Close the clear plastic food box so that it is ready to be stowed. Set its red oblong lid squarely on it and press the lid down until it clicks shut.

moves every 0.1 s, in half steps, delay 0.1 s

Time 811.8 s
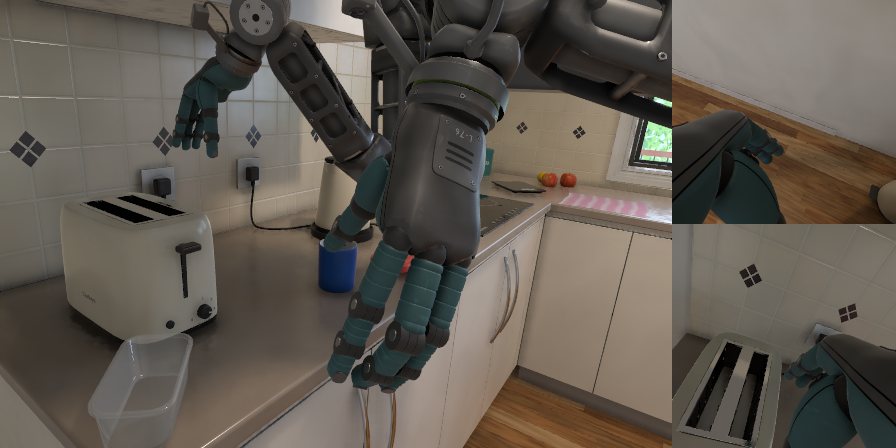C517 R450521420484598486435500576096t515488623i521606624m504606625r487607622e532537438 L505533319457586528490464593096t515512623i521394624m504394625r487393622e611504313

hold
Rt500499499i500502499
Rt500492497i500509496m500505498r500503499
Rt498485492i500517490m500513492r500510495
Rt499480487i500521485m500518487r500513492
Rt500484487i500514489m500517487r500519485
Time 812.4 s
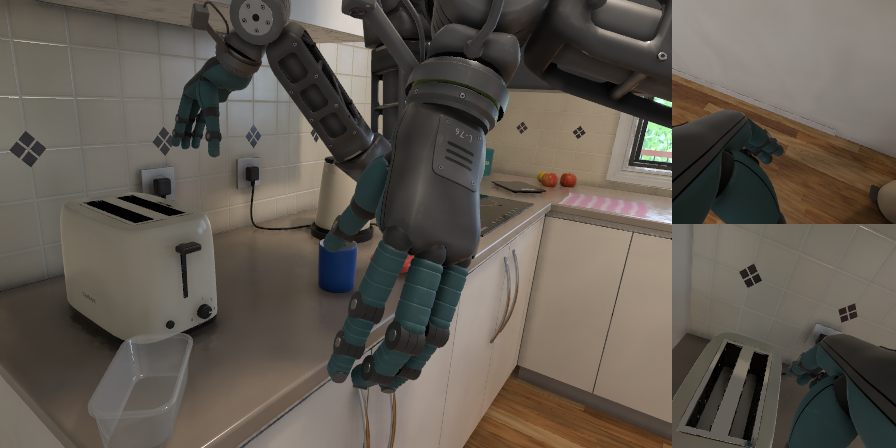C517 R450521420484598486435500576096t514477618i521616620m504615620r487613619e532537438 L505533319456585528490464593096t515512623i521394624m504394625r487393622e611504313

Rt500491492i500510490m500512491
Rt501496495i500505494m500506495r500510492
hold
Ri500501499
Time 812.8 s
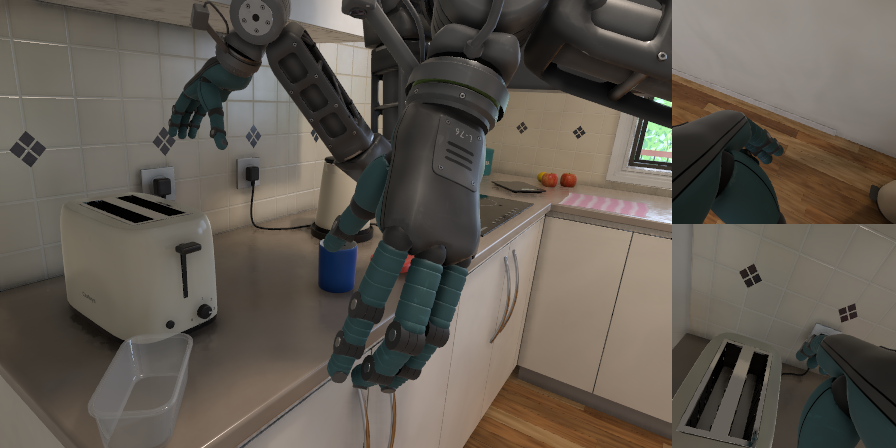C517 R450521420484598486435500576096t515464607i521629607m504630609r487630605e532537438 L505533319456585528490464593096t515512623i521394624m504394625r487393622e611504313

Re494502506
Re486504517
hold
hold
